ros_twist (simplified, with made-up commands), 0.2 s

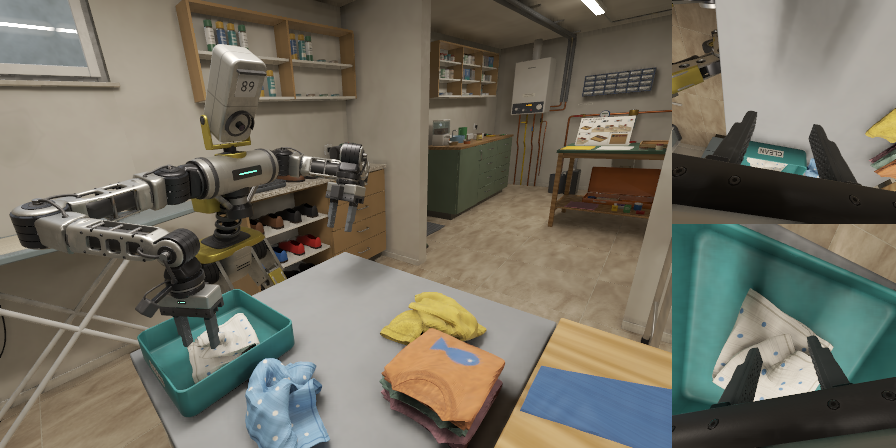R 367 -398 50, 0 0 -100, -91 -41 0, 52. L 433 37 171, -6 -34 -94, 98 -18 0, 60. Base. Camera 926 -660 460, -56 77 -31, 82 56 -7

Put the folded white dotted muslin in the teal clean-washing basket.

right_twist: {linear: {x: 0.004, y: 0.000, z: -0.011}, angular: {x: 0.00, y: 0.00, z: 0.24}}
right_gripper: {position: 0.052}
left_twist: {linear: {x: 0.000, y: 0.000, z: 0.000}, angular: {x: 0.00, y: 0.00, z: 0.00}}
left_gripper: {position: 0.060}
cmd_vel: {linear: {x: 0.000, y: 0.000}, angular: {z: 0.00}}
